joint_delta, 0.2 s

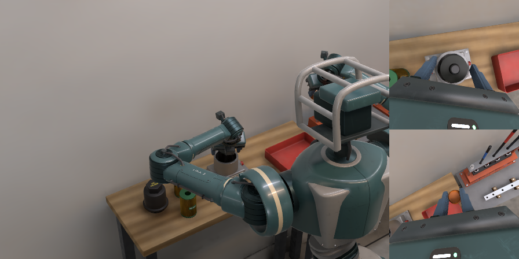R joints 68 51 -51 98 -125 92 44, 578 -315 223, 51 -9 -86, -16 -99 1, 26. L joints 86 34 -95 104 -123 66 62, 537 77 117, 50 -15 -85, -29 -96 0, 80. Torso joints 438. Base. Camera -859 783 1404, 73 -31 -61, -41 -91 -3

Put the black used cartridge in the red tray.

R500500500500500500500474 L500501500500500499499471 B500500500
